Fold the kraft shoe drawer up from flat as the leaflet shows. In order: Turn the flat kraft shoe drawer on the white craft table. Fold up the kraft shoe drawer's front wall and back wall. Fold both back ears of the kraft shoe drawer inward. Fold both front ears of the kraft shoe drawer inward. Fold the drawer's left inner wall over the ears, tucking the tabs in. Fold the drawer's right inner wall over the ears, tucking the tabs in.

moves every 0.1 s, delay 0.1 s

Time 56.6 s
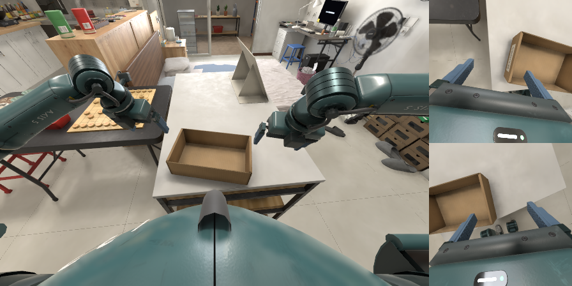C548 R548579322499594535599507485110e619521281 L446580339511594533599494485110e383554280 E500548

hold
hold
hold
hold
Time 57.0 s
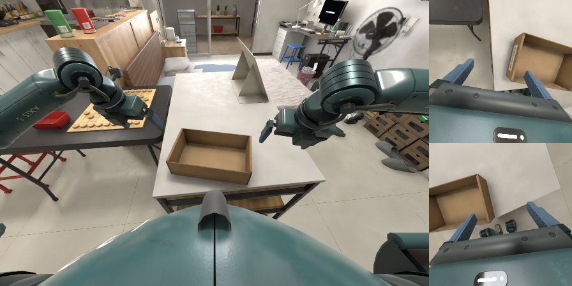C548 R551577321499594535599507485110e622521277 L443578338512594533599493485110e381553278 E500548

hold
hold
hold
hold
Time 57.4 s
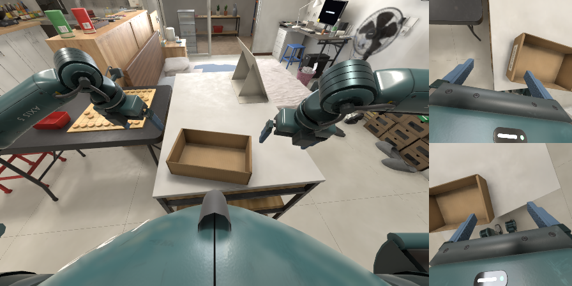C548 R551577321499594535599506485110e622521277 L443578338512594533599493485110e381553278 E500548

hold
hold
hold
hold
